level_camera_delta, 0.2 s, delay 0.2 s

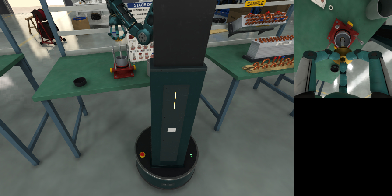R -204 292 1033, 1 100 0, 21 0 -98, 18, tips 0 -18 135, 15 9 136, -14 8 136. Base. Camera 1328, -2 62 79, 100 3 0

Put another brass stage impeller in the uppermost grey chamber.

R501513502501498498485t500506496i491492493m509493494 B500500500
